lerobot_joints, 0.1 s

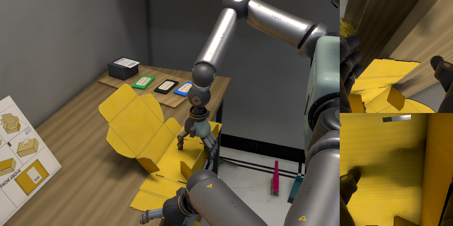R joints 112 14 -129 111 -52 8 6, 461 -72 18, 2 0 -100, -100 6 -2, 105, tips 0 -62 145, 23 60 147, 0 61 147, -23 61 147. L joints 95 82 -117 137 -42 -30 -24, 448 280 34, 51 -19 -84, 79 48 37, 100, tips 0 59 145, 23 -58 147, 0 -58 147, -23 -58 147. Torso joints 688. Base. Camera 201 864 799, 30 -79 -54, -94 -35 -2
{"right_j1.pos": 111.9, "right_j2.pos": 14.5, "right_j3.pos": -128.6, "right_j4.pos": 111.3, "right_j5.pos": -52.4, "right_j6.pos": 7.7, "right_j7.pos": 5.8, "right_grip.pos": 84, "right_thumb_x.pos": 0.0, "right_thumb_y.pos": -61.7, "right_thumb_z.pos": 145.2, "right_index_x.pos": 23.0, "right_index_y.pos": 60.2, "right_index_z.pos": 146.6, "right_middle_x.pos": 0.0, "right_middle_y.pos": 61.4, "right_middle_z.pos": 147.0, "right_ring_x.pos": -23.0, "right_ring_y.pos": 60.7, "right_ring_z.pos": 146.9, "left_j1.pos": 94.9, "left_j2.pos": 82.3, "left_j3.pos": -116.5, "left_j4.pos": 137.3, "left_j5.pos": -42.3, "left_j6.pos": -30.0, "left_j7.pos": -23.6, "left_grip.pos": 79, "left_thumb_x.pos": 0.0, "left_thumb_y.pos": 59.4, "left_thumb_z.pos": 145.2, "left_index_x.pos": 23.0, "left_index_y.pos": -57.6, "left_index_z.pos": 147.1, "left_middle_x.pos": 0.0, "left_middle_y.pos": -58.0, "left_middle_z.pos": 146.8, "left_ring_x.pos": -23.0, "left_ring_y.pos": -57.8, "left_ring_z.pos": 146.6, "t1.pos": 687.5, "forward.pos": 0.0, "left.pos": 0.0, "turn_left.pos": 0.0}

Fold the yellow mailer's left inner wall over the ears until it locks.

{"right_j1.pos": 111.0, "right_j2.pos": 14.3, "right_j3.pos": -128.8, "right_j4.pos": 109.4, "right_j5.pos": -52.3, "right_j6.pos": 10.7, "right_j7.pos": 4.4, "right_grip.pos": 83, "right_thumb_x.pos": 0.0, "right_thumb_y.pos": -59.5, "right_thumb_z.pos": 146.2, "right_index_x.pos": 23.0, "right_index_y.pos": 60.8, "right_index_z.pos": 146.5, "right_middle_x.pos": 0.0, "right_middle_y.pos": 61.5, "right_middle_z.pos": 147.2, "right_ring_x.pos": -23.0, "right_ring_y.pos": 62.3, "right_ring_z.pos": 147.0, "left_j1.pos": 95.0, "left_j2.pos": 82.2, "left_j3.pos": -116.5, "left_j4.pos": 137.2, "left_j5.pos": -42.4, "left_j6.pos": -29.9, "left_j7.pos": -23.5, "left_grip.pos": 79, "left_thumb_x.pos": 0.0, "left_thumb_y.pos": 59.1, "left_thumb_z.pos": 145.1, "left_index_x.pos": 23.0, "left_index_y.pos": -57.1, "left_index_z.pos": 147.0, "left_middle_x.pos": 0.0, "left_middle_y.pos": -58.4, "left_middle_z.pos": 146.8, "left_ring_x.pos": -23.0, "left_ring_y.pos": -57.3, "left_ring_z.pos": 146.5, "t1.pos": 687.0, "forward.pos": 0.0, "left.pos": 0.0, "turn_left.pos": 0.0}
